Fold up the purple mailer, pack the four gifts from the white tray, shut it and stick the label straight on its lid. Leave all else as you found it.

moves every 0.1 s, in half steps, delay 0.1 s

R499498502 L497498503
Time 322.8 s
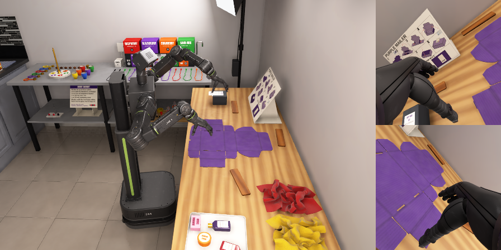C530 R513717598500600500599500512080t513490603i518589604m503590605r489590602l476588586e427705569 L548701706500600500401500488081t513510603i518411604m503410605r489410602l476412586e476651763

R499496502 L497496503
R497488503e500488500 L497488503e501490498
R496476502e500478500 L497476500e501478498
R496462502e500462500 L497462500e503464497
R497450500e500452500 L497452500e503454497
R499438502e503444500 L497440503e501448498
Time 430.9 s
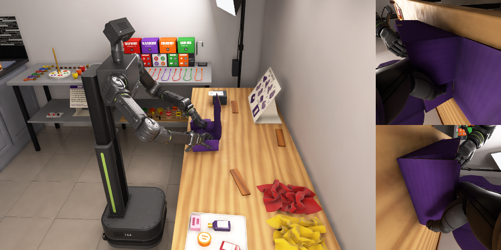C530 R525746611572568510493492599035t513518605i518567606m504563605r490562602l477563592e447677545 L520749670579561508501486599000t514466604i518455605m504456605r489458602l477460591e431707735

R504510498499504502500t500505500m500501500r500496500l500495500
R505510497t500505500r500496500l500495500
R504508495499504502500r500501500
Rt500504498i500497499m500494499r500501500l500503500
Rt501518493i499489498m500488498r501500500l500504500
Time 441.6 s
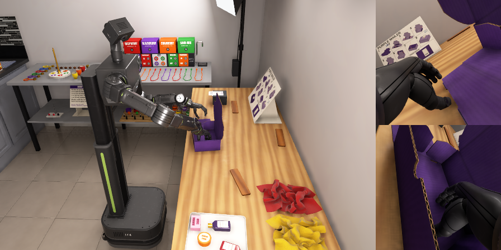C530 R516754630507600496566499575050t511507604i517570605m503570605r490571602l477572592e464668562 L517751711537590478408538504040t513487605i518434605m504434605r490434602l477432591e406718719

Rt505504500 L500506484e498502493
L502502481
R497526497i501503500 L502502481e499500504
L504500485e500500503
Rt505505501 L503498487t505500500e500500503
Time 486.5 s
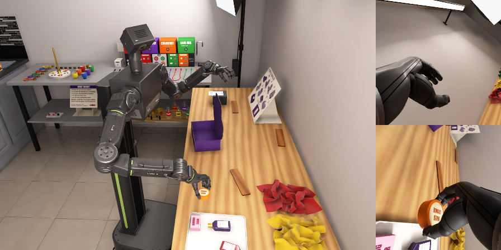C530 R511727495530593478557501582051t513504605i520568605m505567605r492535547l482535543e415668479 L556662660546557432468582548031t512482604i518439605m504438605r489438602l477436591e470698702

R504492663501480498500
R506492662501480498500 L492498504
R506492662503480500500 L492498504
R504492660502480501500 L490498502
R504492660500480500500 L490500502
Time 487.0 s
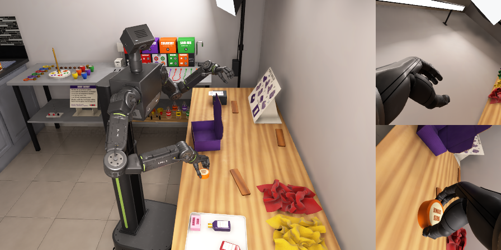C530 R513726528533593483544500590051t513504605i520568605m505567605r492535547l482535543e421679483 L555662660546557432468582548031t512482604i518439605m504438605r489438602l477436591e469698702

R505492659500480500500 L490498502
R505492659501478498500 L490498502
R505492659501476498500 L490498502
R504494657501474498500 L490500502
R502496659501472498500 L489500501
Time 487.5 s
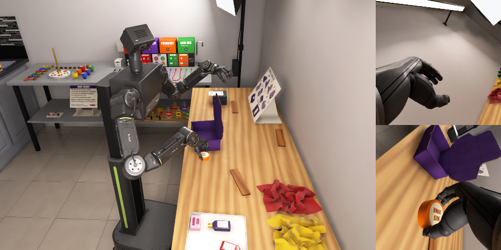C530 R514725562536593488530501595051t513504605i520568605m505567605r492535547l482535543e436694495 L553662661546557432468582548031t512482604i518439605m504438605r489438602l477436591e468699702

R504496657500472500500 L489498501
R504498657502472501500 L489498501
R506498652502474501500 L489498501
R505500646503476500500 L489498501
R508500640501480498500 L489498501
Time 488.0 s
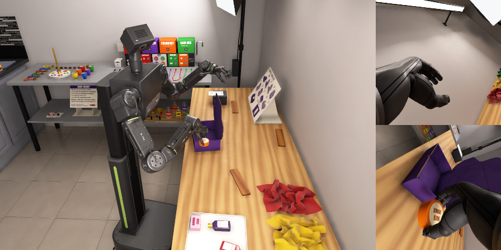C530 R516725595537593495511501599051t513504605i520568605m505567605r492535547l482535543e454703515 L551662661546557432468582548031t512482604i518439605m504438605r489438602l477436591e466699702

R507502637501482498500e572492592 L487498500
R509502636501484498500e569484592 L487498500
R508504633501486498500 L487498500
R510506631501486498500 L487498500
R509510628503486500500e554468595 L486498501
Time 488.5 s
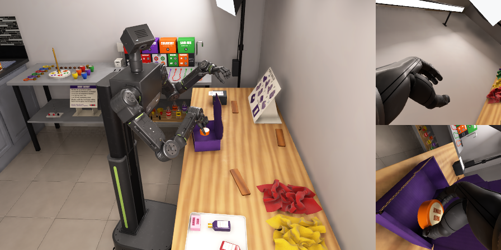C530 R517725621537593500500501600051t513504605i520568605m505567605r492535547l482535543e468702535 L550662662546557432468582548031t512482604i518439605m504438605r489438602l477436591e465700702

R515528605503488500500e555458572 L486498501
R521548576e551452549 L486498501
R527568540503496500500e539460529 L487498500
R530576517e530468520 L487498500
R530580501e517482517 L487498500
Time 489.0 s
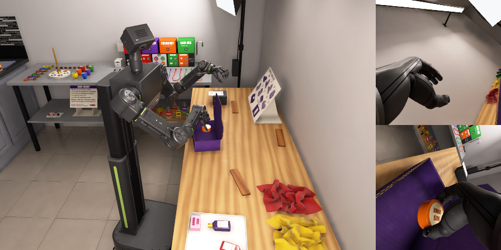C530 R522734642537593503492501600051t513504605i520568605m505567605r492535547l482535543e478694550 L548662662546557432468582548031t512482604i518439605m504438605r489438602l477436591e463700702

R528578497 L486498501
R524568496 L486498501
R520554498 L486498501
R520538498 L486498501
R521526499t500512500i499495500m500494499 L486498501500498500500
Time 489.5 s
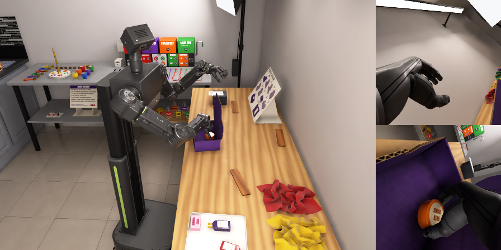C530 R527749643537593504492500600051t513504605i520568605m505567605r492535547l482535543e480693554 L545662663546557432468582548031t512482604i518439605m504438605r489438602l477436591e461701702

R516512500t500504500i500498500m500498500 L486498501
R507500498t500499500i500501500m500501500 L486498501
R491476498498500499500t500499500i500501500m500501500 L486498501
R477450497t500498500i500502500m500502500 L487498500
R465424495t500498500i500503500m500503500 L487498500
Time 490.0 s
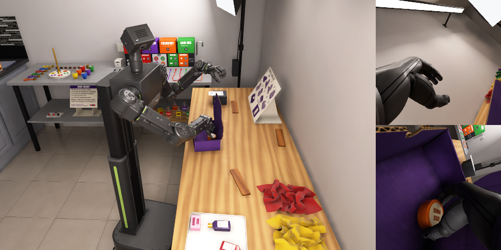C530 R529749643537593503492500600055t513502605i520570605m505569605r492535547l482535543e480692557 L543662664547557433468582547031t512482604i518439605m504438605r489438602l477436591e459701702

R457406493t500502500m500504500r500498509l501497507 L487498500
R451394481500502500500t500504500 L486498501
R449394464500504500500e518472437 L487498503
R458420422500508500500t499500500e507476408 L489498501
R468450384502512501500t500504500i500497500m500497500r500501500 L487498500
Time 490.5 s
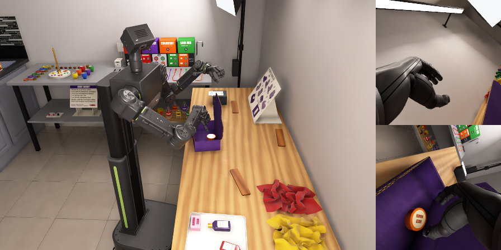C530 R521730639538592503493500600056t513504605i520572605m505573605r492533555l482532549e482690547 L541662664547557433468582547031t512482604i518439605m504438605r489438602l477436591e458702701

R476474355500516503500t500502500i500501500m501500500 L488498498
R481486343499516502500t500505500i500498500m500498500 L488498498
R482492338499518502500t500501500i500502500m500501500 L487498500
R482496338499518502500i500501500 L487498503
R480498337499518502500t500499500 L487498503
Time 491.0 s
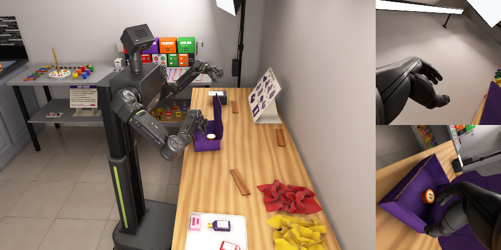C530 R517725613538593499503500600051t513507605i520571605m505571605r492534555l482532550e476688521 L539662664547557433468582547031t512482604i518439605m504438605r489438602l477436591e456702701

R477500337499518502500m500501500 L489498501
R474502335499520502500 L489498501
R473506334499522502500 L490498500
R470506334499522502500 L489498501
R470506334499522502500
